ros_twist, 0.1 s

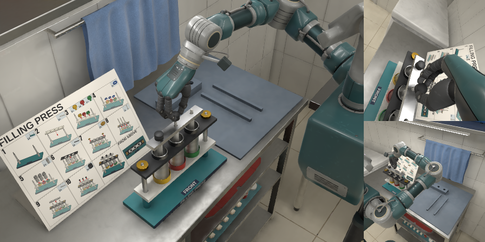R 436 190 288, 0 -1 -100, 20 98 -1, 15, tips 15 32 124, 24 60 125, 6 63 125, -10 43 56, -22 42 51. Base. Camera -121 808 1036, 48 -55 -68, -76 -65 -1

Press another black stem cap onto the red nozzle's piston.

twist: {linear: {x: 0.000, y: 0.000, z: 0.000}, angular: {x: 0.00, y: 0.00, z: 0.00}}
gripper: {position: 0.000}
thumb: {thumb_x: 0.000, thumb_y: 0.000, thumb_z: 0.000}
index: {index_x: 0.000, index_y: 0.000, index_z: 0.000}
middle: {middle_x: 0.000, middle_y: 0.000, middle_z: 0.000}
ring: {ring_x: 0.000, ring_y: 0.000, ring_z: 0.000}
little: {little_x: 0.000, little_y: 0.000, little_z: 0.000}
cmd_vel: {linear: {x: 0.000, y: 0.000}, angular: {z: 0.00}}
